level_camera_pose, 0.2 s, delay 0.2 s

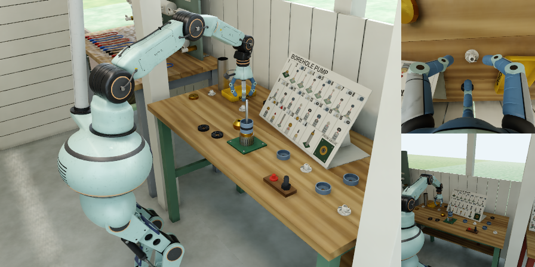R 156 797 1780, 0 100 -1, 3 1 100, 62, tips 0 -39 147, 34 20 147, -34 19 147. Base. Camera 880, -3 49 87, 100 6 0
R539699695500600499503501600062t500500500i500500500m500500500 B500500500

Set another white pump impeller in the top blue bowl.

R539701698500600500503500600062t500499500
